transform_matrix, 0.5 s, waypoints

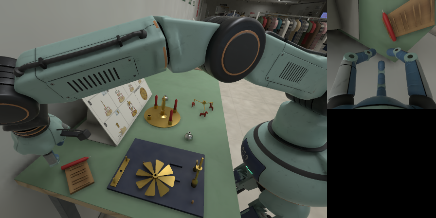R 714 100 81, 24 -37 -90, 42 87 -25, 29, tips 0 -23 147, 20 11 147, -19 11 146. Base. Camera 440 390 423, -5 -84 -55, -100 1 8
matrix: -0.876 0.417 0.243 0.714 0.313 0.875 -0.370 0.100 -0.367 -0.248 -0.896 0.081; gripper: 0.029; thumb: 0.000 -0.023 0.147; index: 0.020 0.011 0.147; middle: -0.019 0.011 0.146
base: 0.000 0.000 0.000

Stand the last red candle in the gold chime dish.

matrix: -0.862 0.437 0.256 0.717 0.337 0.872 -0.354 0.102 -0.378 -0.219 -0.899 0.037
